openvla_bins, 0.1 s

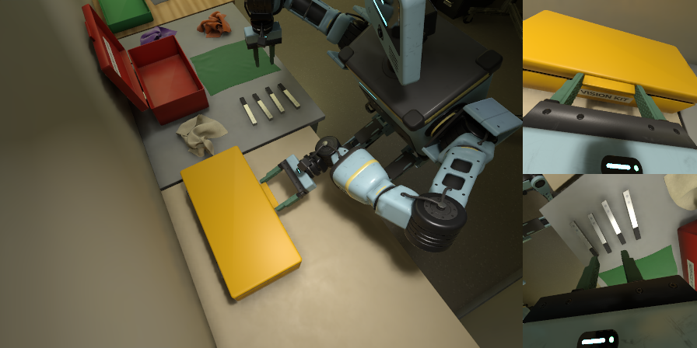R 11 -389 958, 6 49 87, -98 21 -5, 40. L 31 59 827, -79 58 20, -45 -77 45, 90. Base. Camera 1651, -5 -49 -87

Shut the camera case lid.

128 128 128 128 128 128 92 128 128 128 128 128 128 202 128 128 128
